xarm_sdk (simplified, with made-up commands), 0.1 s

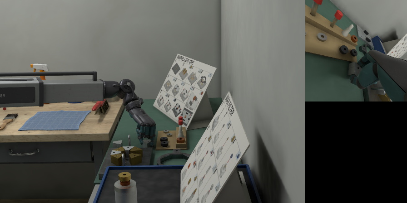R 739 -247 924, -19 -7 -98, 33 -94 0, 10, tips 15 34 122, 15 82 123, 6 36 86, -9 31 77, -18 32 69. Base. Camera -108 -1662 1573, 51 81 -28, 84 -54 -4
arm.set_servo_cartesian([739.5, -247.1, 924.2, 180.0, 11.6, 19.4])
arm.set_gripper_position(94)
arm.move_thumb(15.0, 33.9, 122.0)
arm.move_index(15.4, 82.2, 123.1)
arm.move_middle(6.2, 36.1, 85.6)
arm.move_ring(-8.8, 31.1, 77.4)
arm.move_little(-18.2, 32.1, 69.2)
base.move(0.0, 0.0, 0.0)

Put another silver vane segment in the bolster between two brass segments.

arm.set_gripper_position(0)
arm.move_thumb(17.1, 51.0, 114.3)
arm.move_index(16.5, 63.3, 121.9)
arm.move_middle(6.2, 34.1, 81.6)
arm.move_ring(-8.8, 30.3, 74.1)
arm.move_little(-16.4, 31.4, 66.0)
base.move(-0.2, 0.0, 0.0)
